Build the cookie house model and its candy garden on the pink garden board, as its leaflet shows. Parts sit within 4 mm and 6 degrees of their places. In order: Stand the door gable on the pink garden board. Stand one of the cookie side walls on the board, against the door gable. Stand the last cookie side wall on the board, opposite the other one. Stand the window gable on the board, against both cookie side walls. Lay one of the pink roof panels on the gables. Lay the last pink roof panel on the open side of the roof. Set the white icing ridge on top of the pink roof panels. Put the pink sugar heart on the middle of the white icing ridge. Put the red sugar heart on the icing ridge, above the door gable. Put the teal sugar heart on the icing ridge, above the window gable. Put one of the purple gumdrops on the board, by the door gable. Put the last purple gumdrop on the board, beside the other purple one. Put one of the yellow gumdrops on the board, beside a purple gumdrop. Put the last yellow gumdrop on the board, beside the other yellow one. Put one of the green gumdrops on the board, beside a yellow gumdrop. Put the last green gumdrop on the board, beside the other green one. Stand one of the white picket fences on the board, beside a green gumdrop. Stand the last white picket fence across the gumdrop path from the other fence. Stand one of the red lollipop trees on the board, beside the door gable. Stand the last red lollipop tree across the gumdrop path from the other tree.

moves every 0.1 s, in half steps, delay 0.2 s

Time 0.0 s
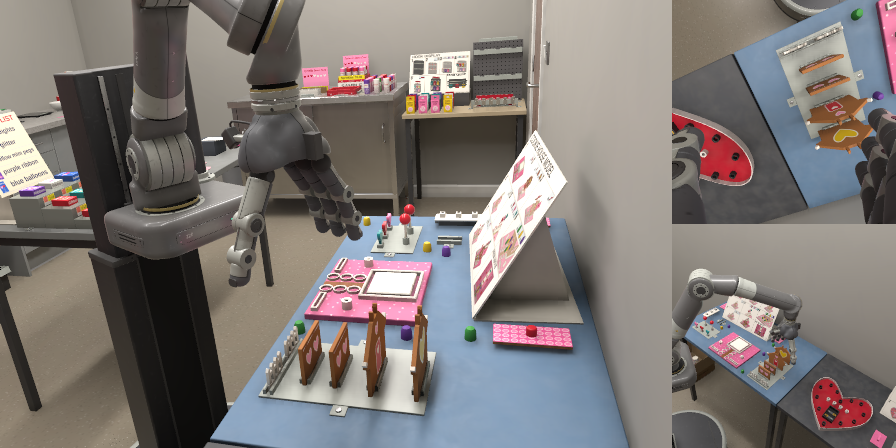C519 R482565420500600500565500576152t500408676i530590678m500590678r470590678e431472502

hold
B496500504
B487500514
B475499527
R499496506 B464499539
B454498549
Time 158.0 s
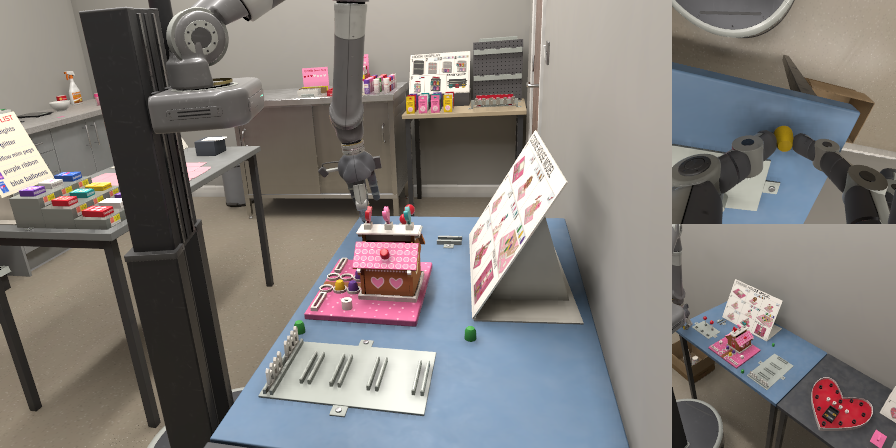C519 R509622609511599504509495599014t500481675i530608669m500518678r470608670e506455598

R487490401500514500500i500492505r500493504
R486490398500516500500i500493504r500496502e515494392
R484492398500516500500e509496392
R484494398500518500500i500498501r500498501
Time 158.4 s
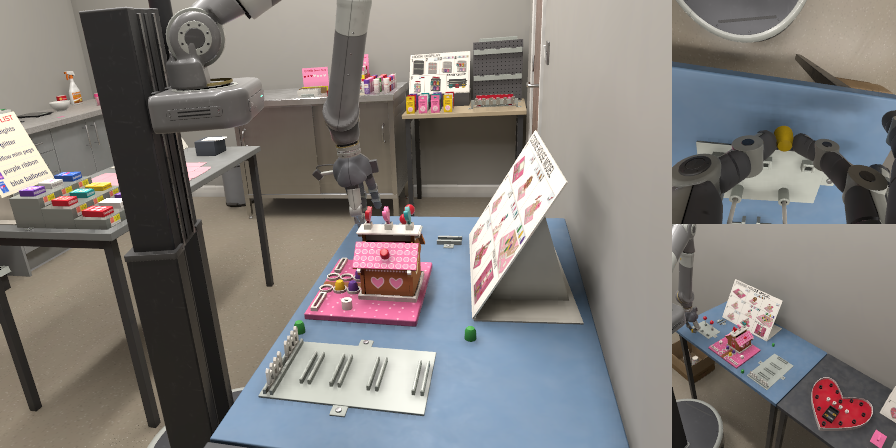C519 R506619587512599503519495598014t500481676i530599675m500518678r470600675e510453577

R486494398500518500500
R486494398499518502500
R483496399499518502500
R483496399500518500500
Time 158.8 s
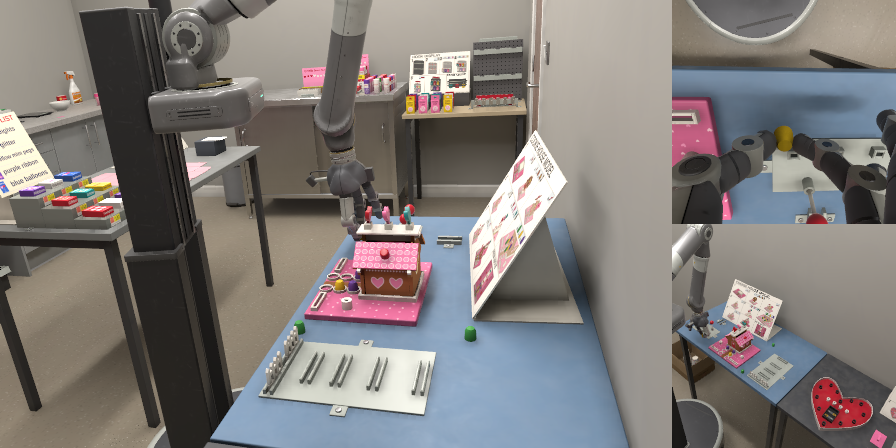C519 R503618565511599502532495595014t500481676i530597676m500518678r470598675e508452554

R483498399500518500500e466496398
R480500400500518500500
R481502405500518500500
R480504411500516500500
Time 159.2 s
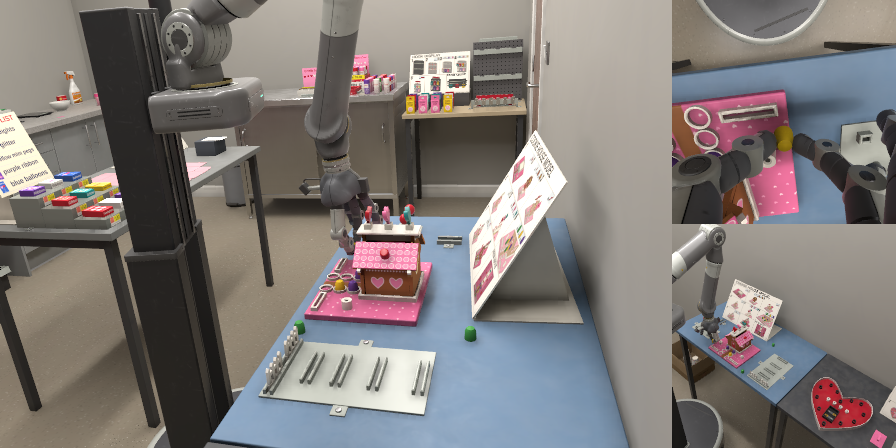C519 R499618542511599500545495589014t500481676i530597676m500518678r470598675e501451532

R483506428498512499500
R490510451498508499500
R495510473500506500500
R498506490
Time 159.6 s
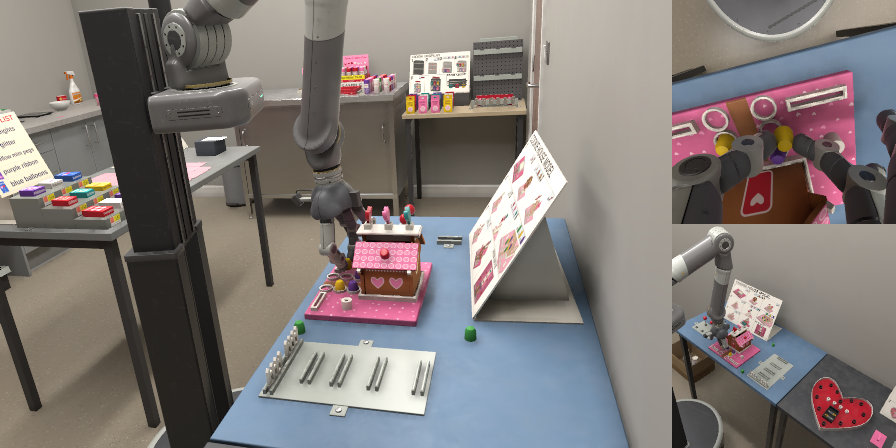C519 R495619525512599499554495584014t500481676i530597676m500518678r470598675e494452519

hold
hold
hold
R500502500
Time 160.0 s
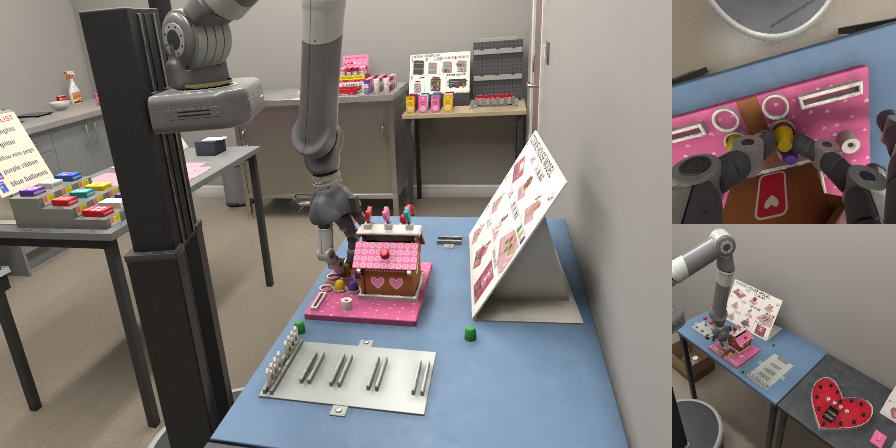C519 R495620525512599499555495584014t500481676i530597676m500518678r470598675e494453518

hold
R501506498
R500510500
R500512500
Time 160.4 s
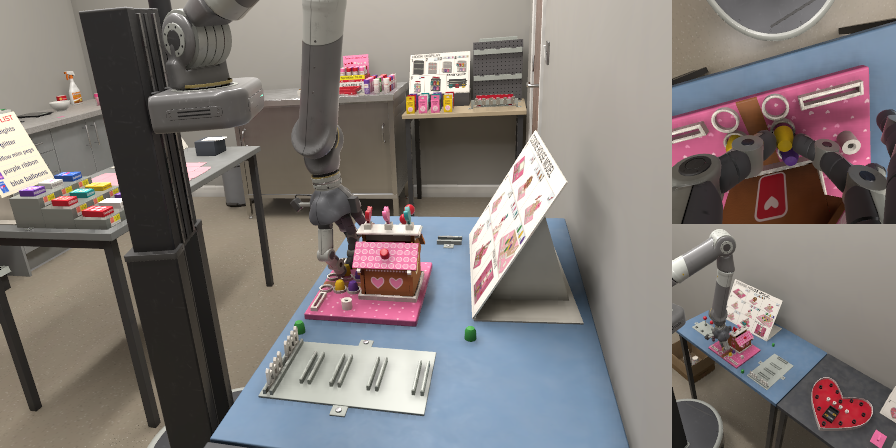C519 R495621525512599499555495584014t500481676i530597676m500518678r470598675e494454517

R500510500
R500506500
R500502500
hold
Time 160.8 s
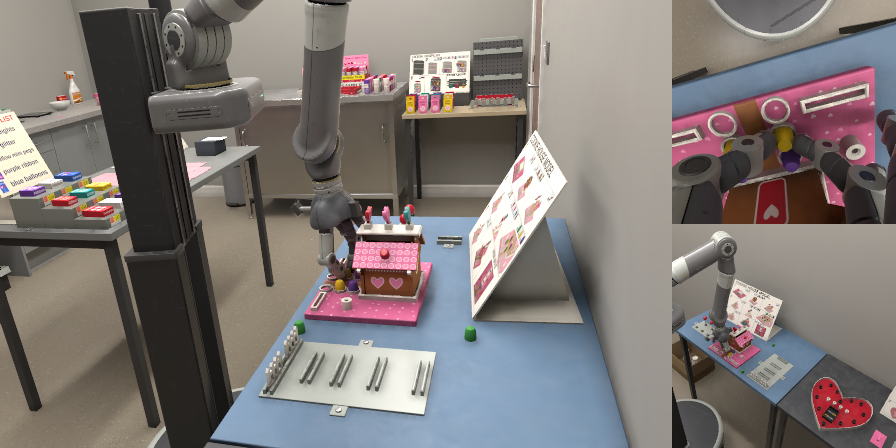C519 R495623525512599499555495584014t500481676i530597676m500518678r470598675e495456517

hold
Rt500505498m500491497
Rt500501500m500498500
Rt500499500m500501500
Rt500498500m500503500
Rt500496500m500504500
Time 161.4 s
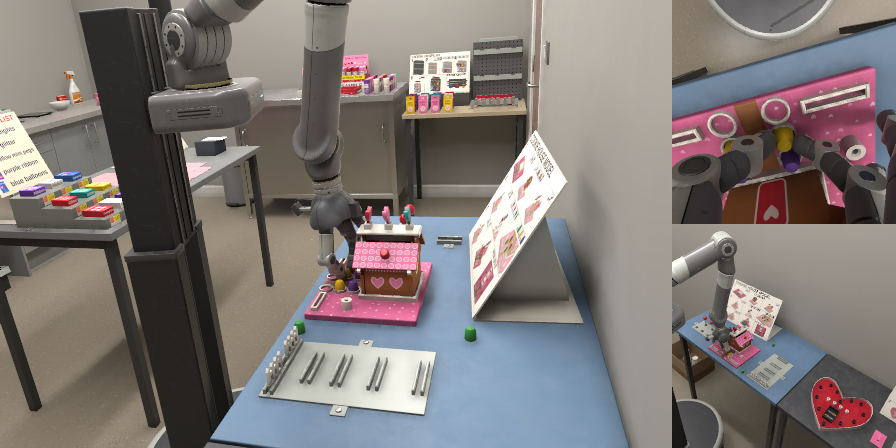C519 R495623525512599499555495584016t500480676i530597676m500519678r470598675e495456517

Rt500494500i500505497m500505500r500505497
Ri500516491r500515491
Ri500516490r500516490
Ri500515490r500516489
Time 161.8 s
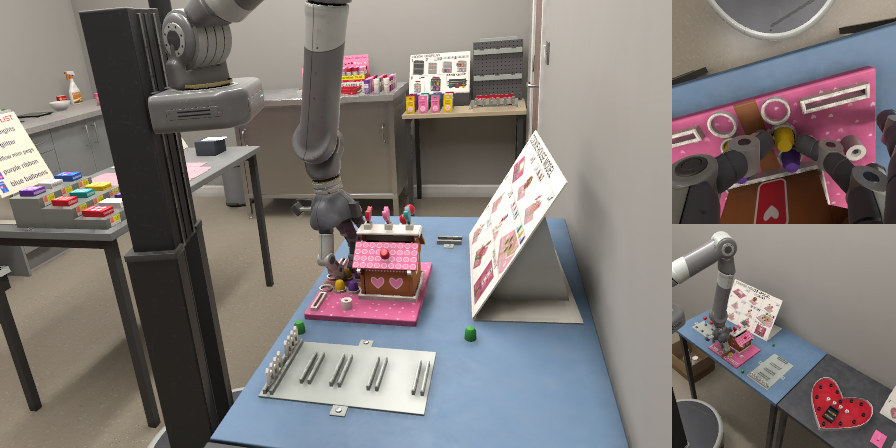C519 R495623525512599499555495584024t500475676i530600674m500523678r470600674e495456517

Ri500511492r500513490
Ri500511491r500510492
hold
Rr500503497
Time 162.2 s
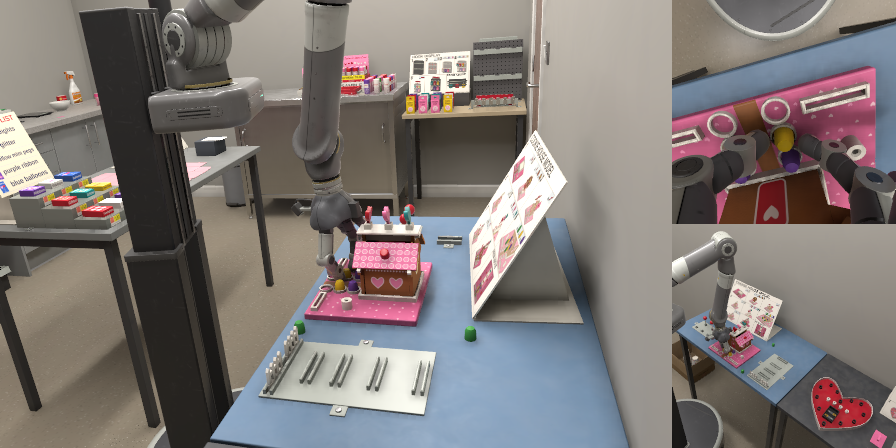C519 R495623525512599499555495584028t500473676i530619662m500524678r470620661e495456517

Ri500502498
hold
R497494501
R494476499
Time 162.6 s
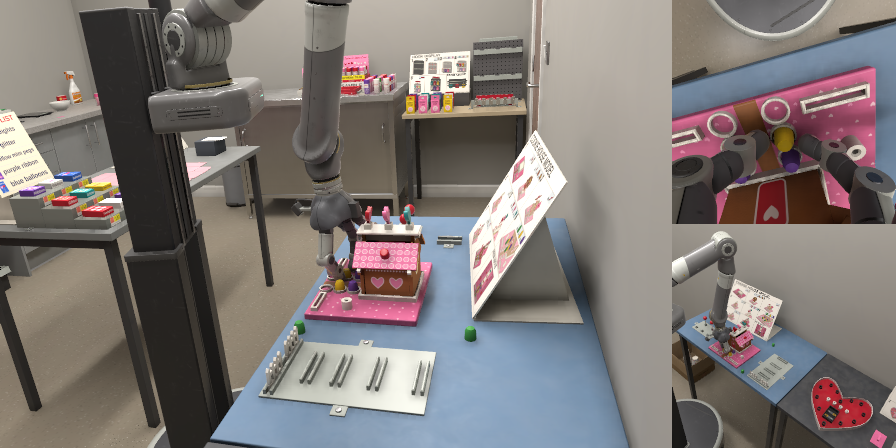C519 R495623525512599499555495584028t500473676i530624657m500525678r470624657e495456517

R482464492501498498500r500501500
R460464477
R442470459501498498500
R431480445499496497500
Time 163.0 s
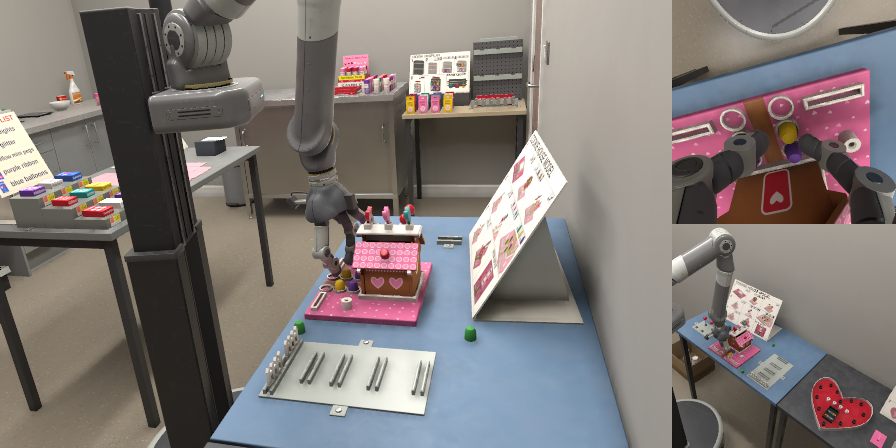C519 R489615521513599499553494584028t500473676i530624657m500525678r470625656e489450515

R429492434499496497500e416494430
R439504423502496496500e408504424
R453512412500494496500e409510431
R466518407500494496500
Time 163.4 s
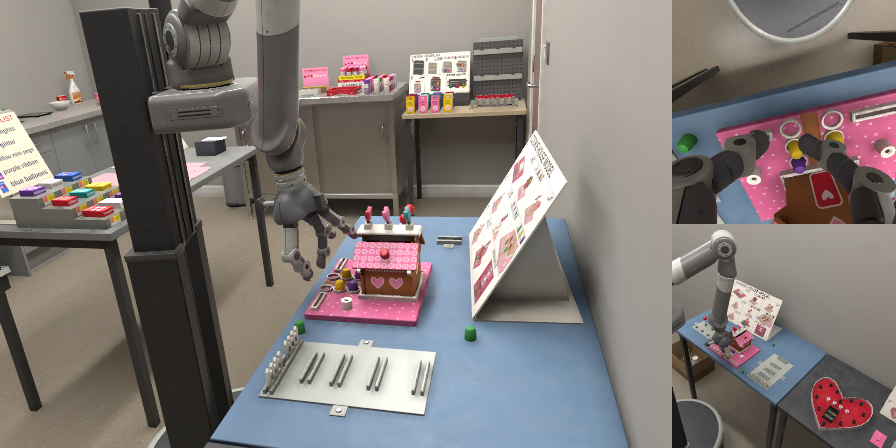C519 R475615505516599500550493586028t500473676i530624657m500525678r470625657e471447500

R478518406500494496500
R489514411500494496500
R498512424499496497500
R502514444499498497500
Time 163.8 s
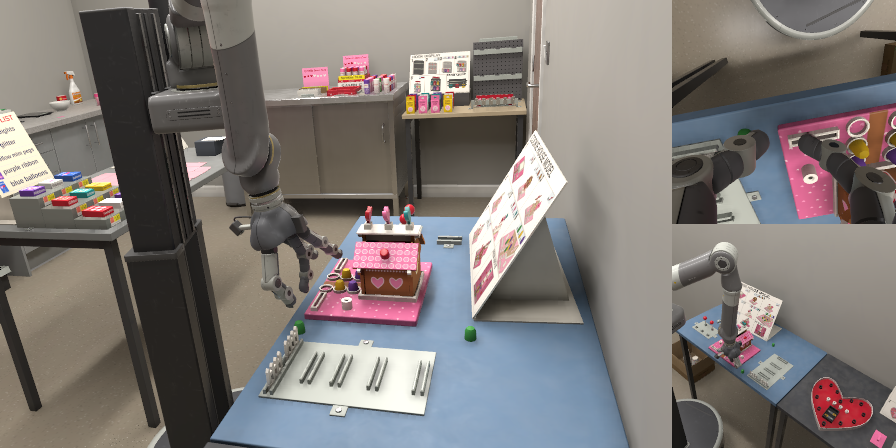C519 R471618485519598500545491589028t500473676i530624657m500525678r470625657e450451488

R505514467499498497500
R502506486
hold
hold
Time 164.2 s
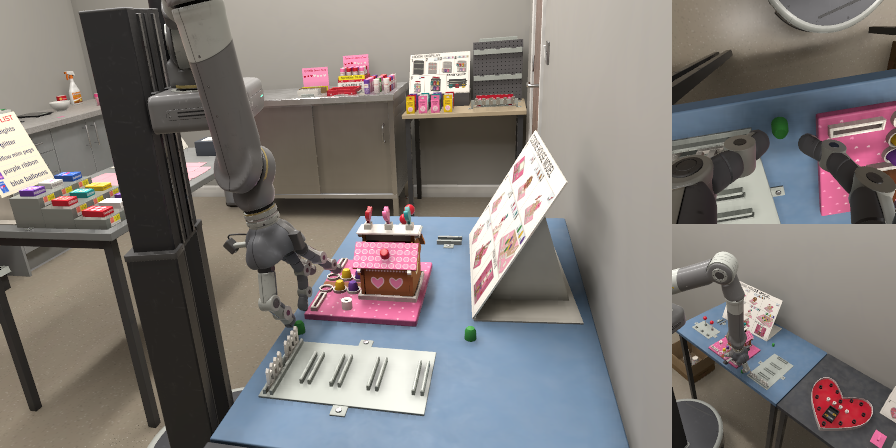C519 R471620479520598500544491589028t500473676i530624657m500525678r470625657e443455484

R504512502
R504524502
R504526500
R505522498
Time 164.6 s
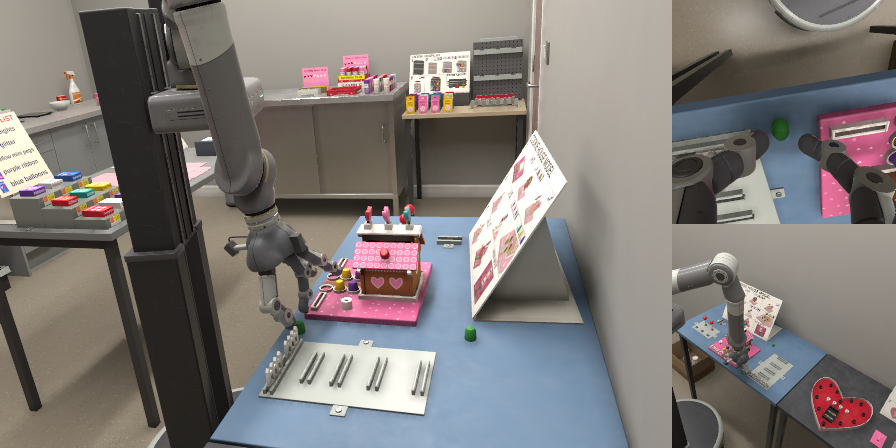C519 R472623479520598500544491589028t500473676i530624657m500525678r470625657e445457483

R502512501
hold
hold
R500500500t500505500m500495500
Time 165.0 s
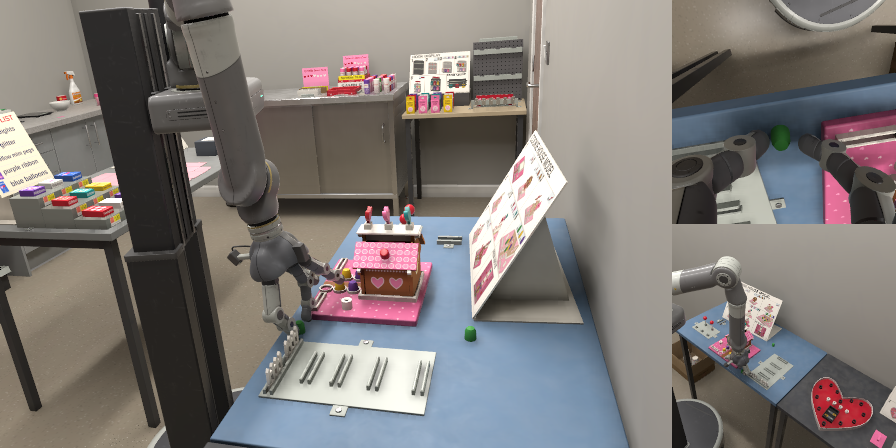C519 R472626479520598500544491589028t500473676i530624657m500524678r470625657e447460482

hold
Rt500505500m500495500
Rt500505500m500495500
Rt500505500m500495500
Rt500502500m500498500
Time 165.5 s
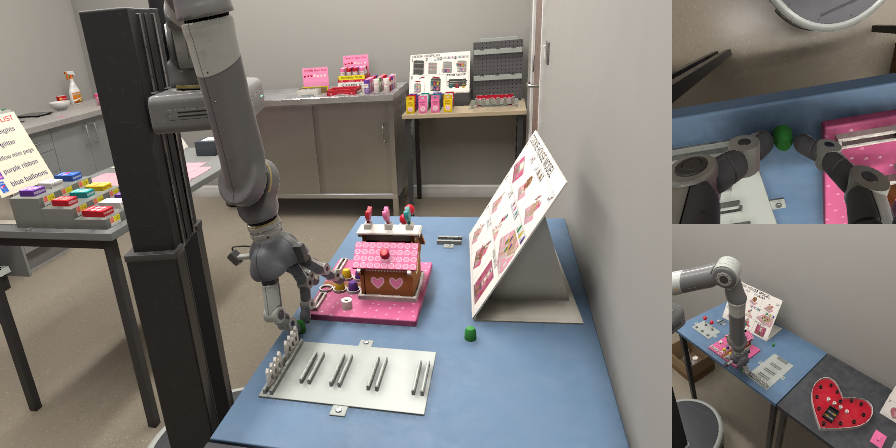C519 R472626479520598500544491589017t500479676i530624657m500519678r470625657e447460482

Rt500503499i500499501m500494498r500499501
Rt500507497i500494505m500489495r500495504
Rt500509496i500493506m500485494r500492507
Rt500509496i500492506r500493506
R501490503t500510496i500492506m500485494r500492506
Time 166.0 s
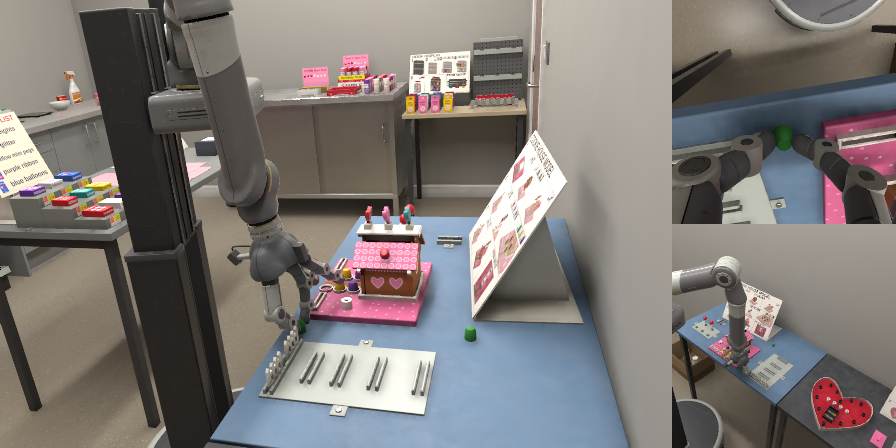C519 R472626479520598500544491589014t500480676i530621660m500517678r470622660e447460482

R502472505i500492506r500492506
R511462523500496500500t500509497i500492505r500492506
R526460552500490500500i500492505r500492505
R540470576500486500500i500492505r500495504
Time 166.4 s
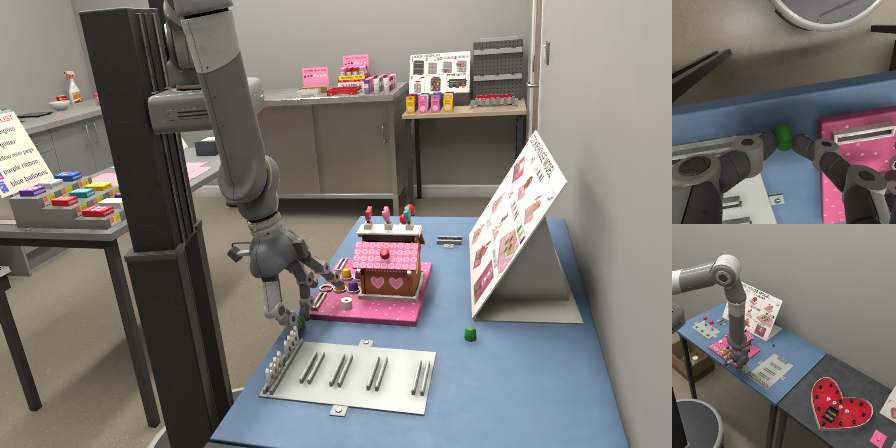C519 R473621481520598500543491590014t500481675i530610668m500517678r470612668e447455484

R543488591499482502500i500492505
R536500597499482502500i500492504r500497502e597498548
R525506593500486500500i500493503r500498501e583506543
R512510578500488500500
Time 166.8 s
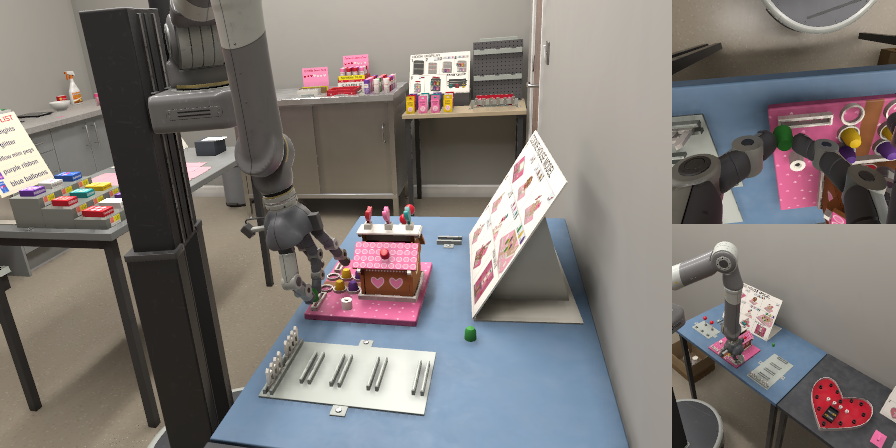C519 R482617500519598502532492594014t500481675i530601674m500517678r470606671e466451495

R507512556500492500500i500496502r500499500
R505512531502496501500r500498501
R501506512r500497502
R499500502r500496502
